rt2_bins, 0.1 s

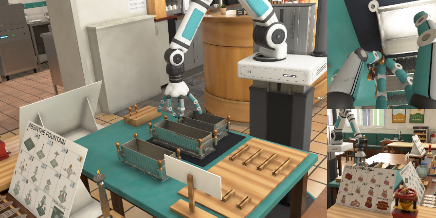R 449 -243 933, 1 0 -100, 92 38 1, 12, tips 0 -14 146, 89 -29 145, 9 11 146, -8 11 146, -96 -31 142. Base. Camera 1520 599 1497, -70 -61 -37, -62 78 -9

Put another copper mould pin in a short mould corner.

0 128 128 128 128 128 128 226 128 128 128 128 128 128 128 128 128 128 128 128 128 128 128 128 128 128
